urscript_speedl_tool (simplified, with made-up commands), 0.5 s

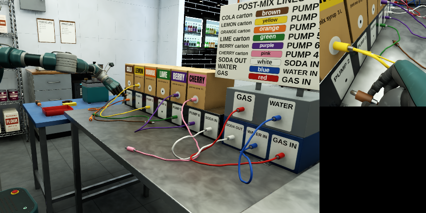R -235 271 1467, 48 81 35, 60 0 -80, 3, tips 18 34 124, 16 60 126, 7 45 63, -10 43 55, -22 42 51. Base. Camera 1195, 1 23 97, 100 -3 0

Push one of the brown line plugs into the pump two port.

speedl(in_tool([-0.001, 0.096, 0.099, -0.02, -0.01, 0.02]), a=5)
rq_move(255)
set_thumb([-0.001, 0.019, -0.009])
set_index([0.006, -0.022, -0.012])
set_middle([0.000, 0.000, 0.000])
set_ring([0.000, 0.000, 0.000])
set_little([0.000, 0.000, 0.000])
set_base([0.000, 0.000, 0.000])
